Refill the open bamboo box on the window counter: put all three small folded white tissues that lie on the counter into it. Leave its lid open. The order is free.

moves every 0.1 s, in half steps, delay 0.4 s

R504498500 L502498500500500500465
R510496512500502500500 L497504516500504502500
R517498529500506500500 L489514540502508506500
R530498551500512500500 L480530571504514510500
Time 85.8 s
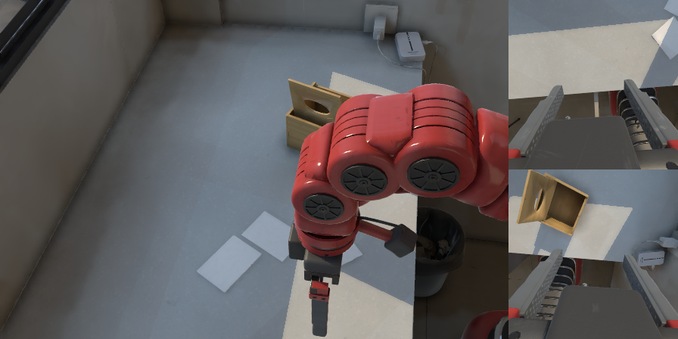C548 R539651503500600500521500598080e588588497 L511669344500600500521500598080e560602334

R542498571500518500500 L473544593506518512500
R549498582500520500500 L469558607508520514500
R553498584500520500500 L470566613508522514500
R550500572500518500500 L472572615507522516500e488548566
R542498557500514500500 L472572617507522516500
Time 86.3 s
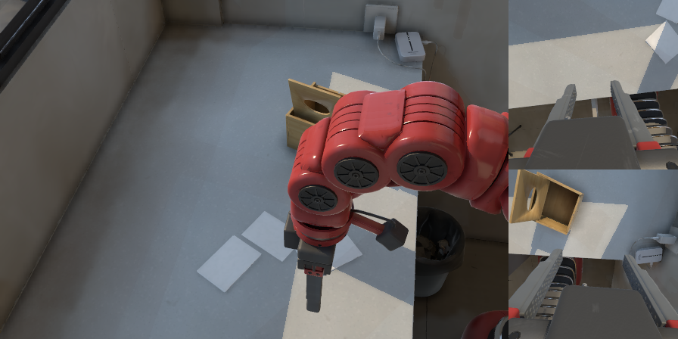C548 R542651509500600500526500597080e590588500 L508673352497600502527499596045e559603337

R529498537500510500500 L474576615509522516500
L476578613507522516500
L476580609507522516500
L478582609507522516500
L483586605508522514500
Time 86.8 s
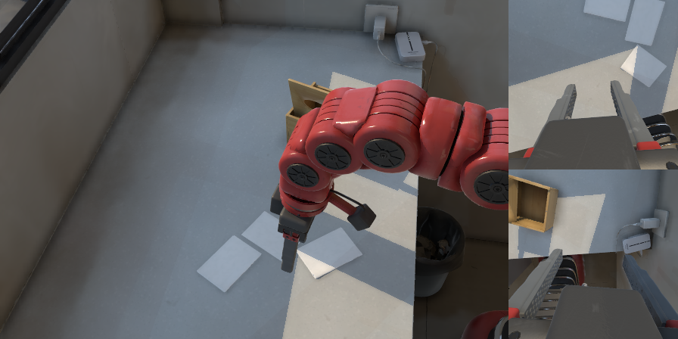C548 R552651525500600500538500592080e598589509 L501688376488599508542498591045e556612350

R504498498 L485588604507520516500
R504498498 L485588596507518516500
L489592586508516514500
L494586566506514510500
L497572544
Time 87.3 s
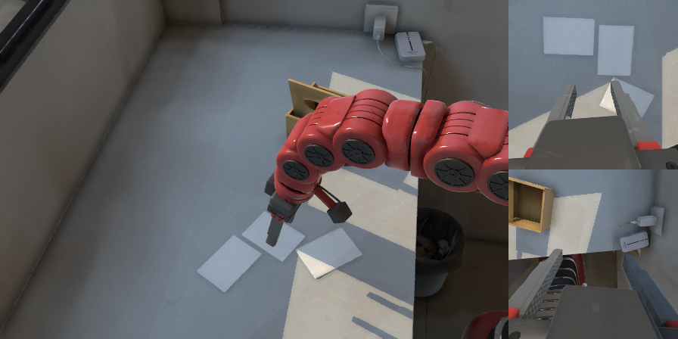C548 R553651526500600500540500592080e599589511 L496706400480597516557498582045e553622365

L501552520
L502526506500502504500
hold
hold
hold
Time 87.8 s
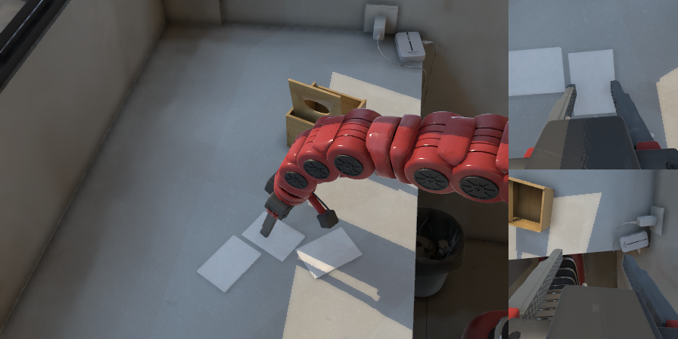C548 R553651526500600500540500592080e599589511 L494724416475594522565499576045e552638378

hold
hold
hold
R504496494 L504494498
L504494496
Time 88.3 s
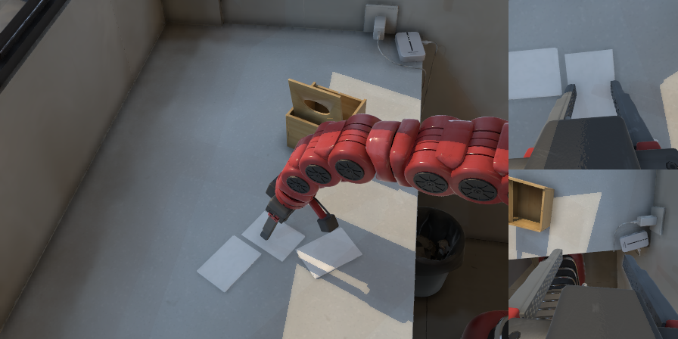C548 R553651526500600500540500592080e599589511 L494726416474594522565500576045e552641379

hold
hold
L504498498
hold
R502496498 L504500498
L502508498
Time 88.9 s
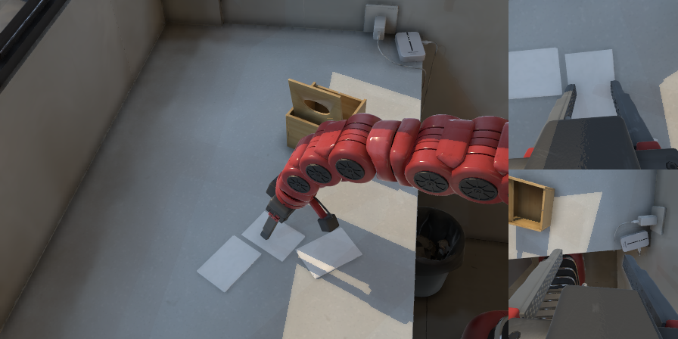C548 R553651526500600500540500592080e600590511 L494726416474594522565500576045e552640379

L500520498
L500528498
L500528498
L502522498
L502516496
L504508496
hold
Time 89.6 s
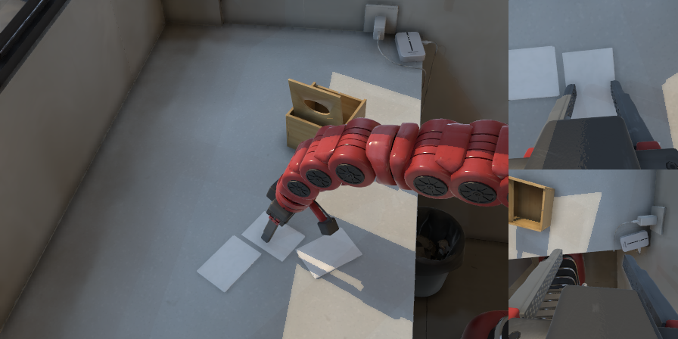C548 R553651526500600500540500592080e600589511 L494729416474594522565500576045e552644380

hold
hold
hold
hold
L506506496500500500490
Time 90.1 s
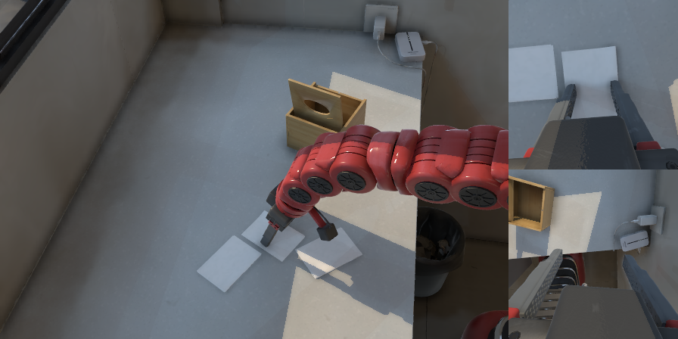C548 R553651526500600500540500592080e599589511 L493732416474594522565500576045e552647380

L506504496500500500490
L506504496500500498490
L506504498500500498490
L504504498500500498490
L506504498500500500490
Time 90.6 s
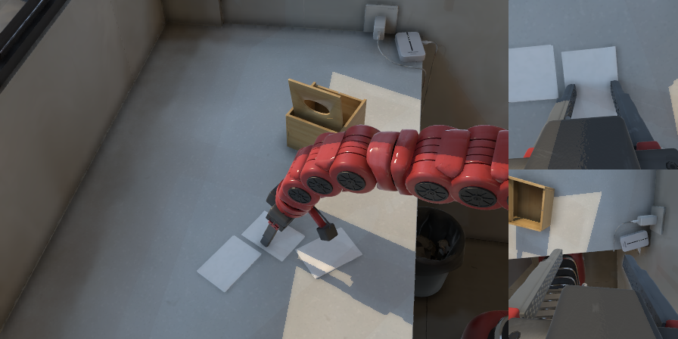C548 R553651526500600500540500592080e599589511 L493732416474594522565500576041e552647380

L506504498500500500490
L506504498500500500492
L506504498500500498494
hold
hold
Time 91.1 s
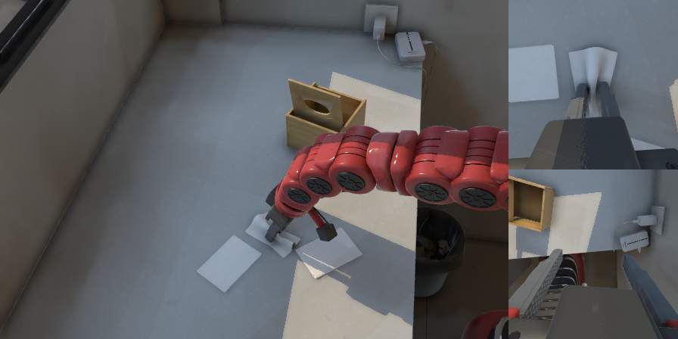C548 R553651526500600500540500592080e599589511 L493732416474594523565500576016e552647380

hold
hold
L506484500
L506462502
L506430506500498500500
L508406512
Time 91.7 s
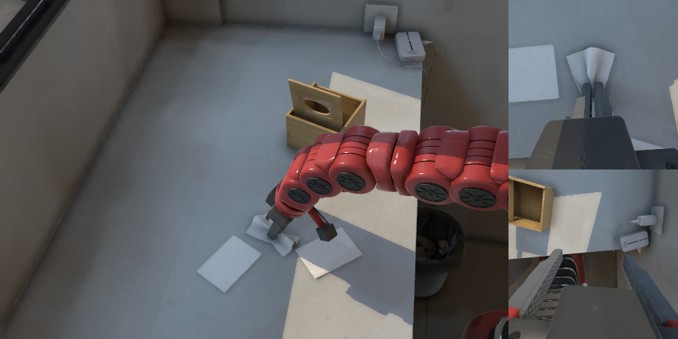C548 R553651526500600500540500592080e599589511 L493732416474594523565500576003e553647380

L509386522502498502500
L511378536
L512378550504496500500
L514382562504496500500
L522392573504496500500
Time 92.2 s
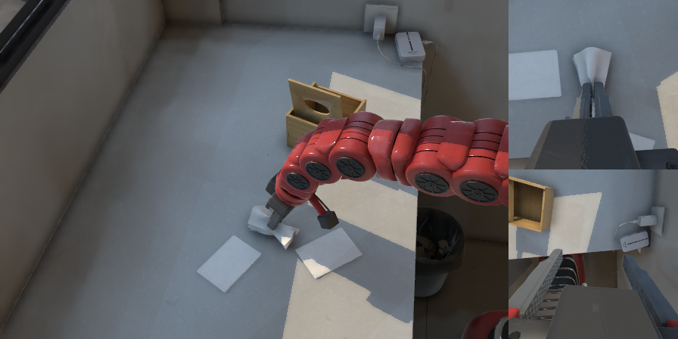C548 R553651526500600500540500592080e599589511 L494723418474594522565500576003e553639379

R502498498 L523396581504496502500
L531406589504494502500
L533412593504494502500
L539420599504494504500
L545428601504494504500
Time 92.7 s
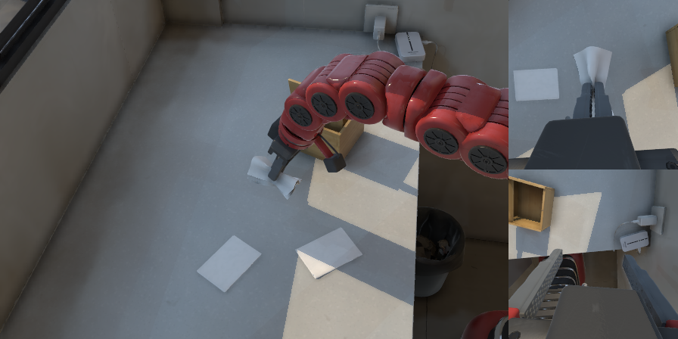C548 R553651526500600500540500592080e599589511 L496698428472593523563499578003e556626383

L551440604504492504500
L557446606504492504500
L563458606504494504500
L569468604504494504500
L577486601
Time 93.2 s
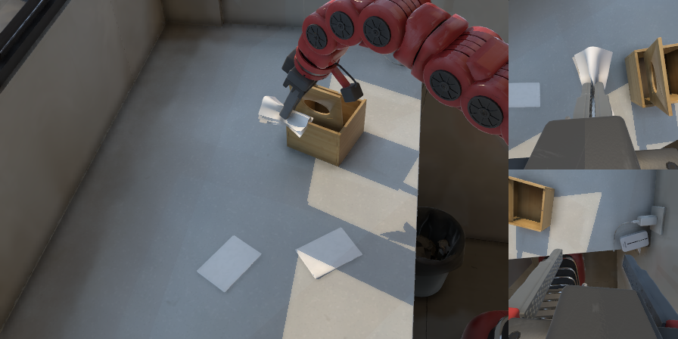C548 R553651526500600500540500592080e599589511 L503680449469592524559499580003e560617397

L581506595504496502500
L577540581
L564572562
L543596535
L520604511
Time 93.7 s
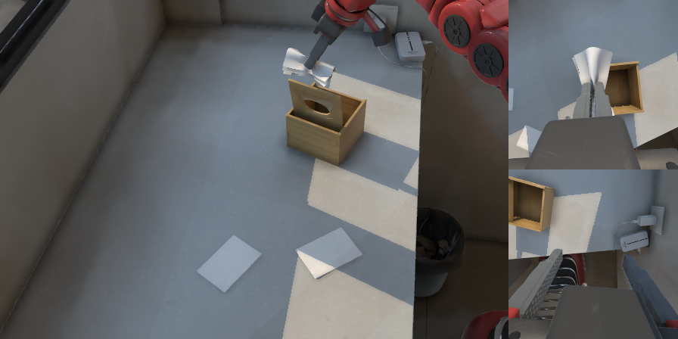C548 R553651526500600500540500592080e600589511 L517672473465590525555498583003e569612414

L502592496
L492574486
L494544488e492514502
Le492504500
hold
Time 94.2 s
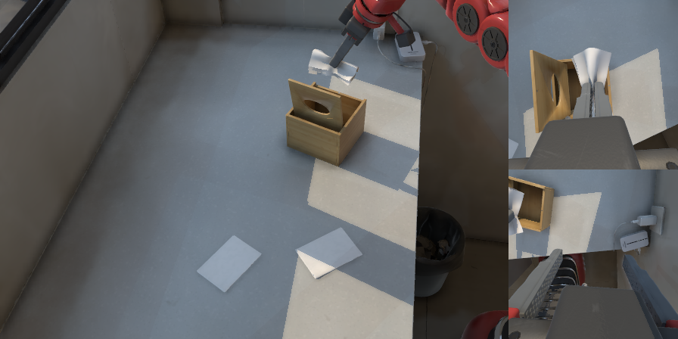C548 R553651526500600500540500592080e599589511 L529687486465590526554498584003e576618424

hold
hold
hold
hold
L500496496
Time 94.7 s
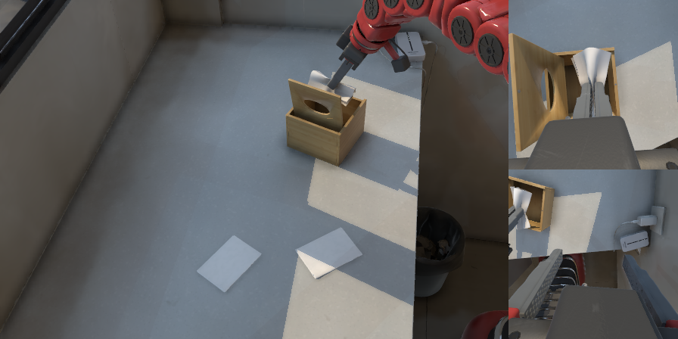C548 R553651526500600500540500592080e599589511 L528697485465590526555497584003e575622424

hold
hold
L502514496
L502534496
L502560496498500498500
L502574496
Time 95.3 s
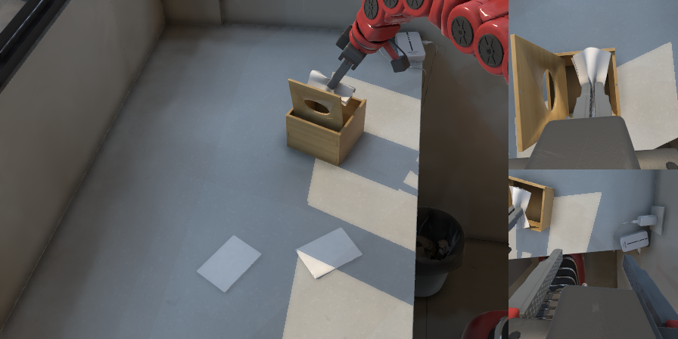C548 R553651526500600500540500592080e599589511 L527697485465590526555497584003e575622424

L504588496
L506592494
L504586496
L502574496
L504560494
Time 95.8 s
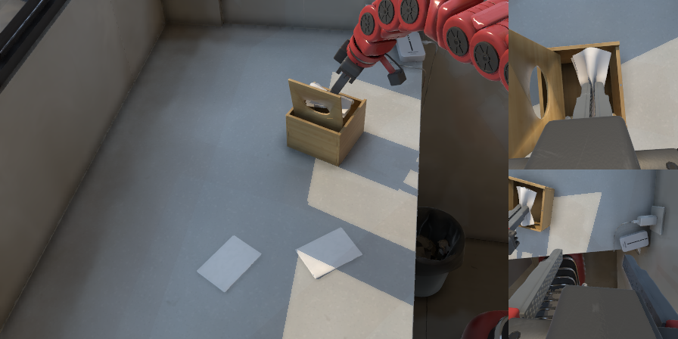C548 R553651526500600500540500592080e599589511 L527707485466590525555497584003e575626426

L502544494500500502527
L502526496
L504514498
hold
hold
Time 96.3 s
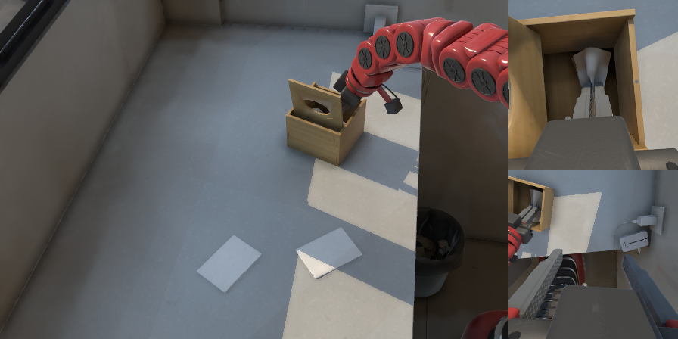C548 R553651526500600500540500592080e599589511 L527725484466591525555498584003e576640429

hold
hold
hold
hold
hold
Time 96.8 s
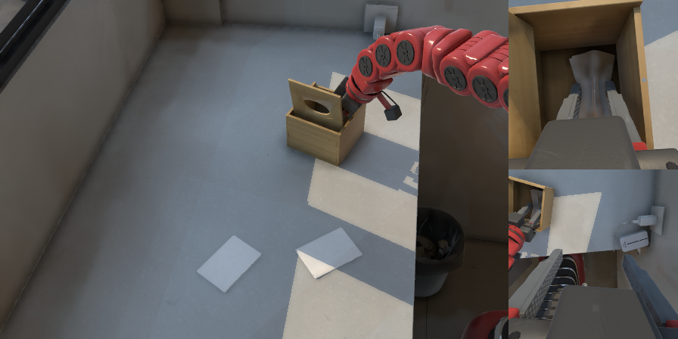C548 R553651526500600500540500592080e599589511 L527728484465590525555498584030e577644429

hold
L504496496
hold
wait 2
L502468496
L502436498
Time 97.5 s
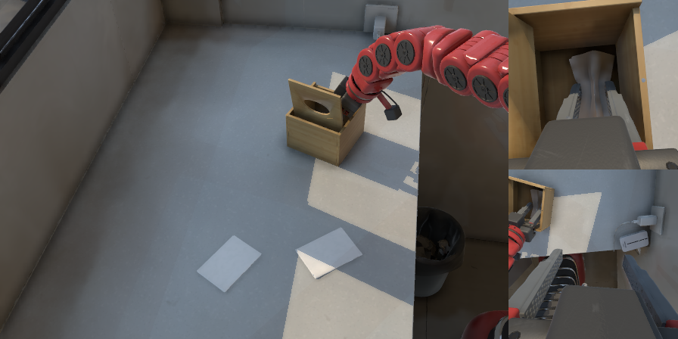C548 R553651526500600500540500592080e599589511 L528728484465590525555498584030e577644429

L500398496
L504382494
L512368494
L524366497
L532364491
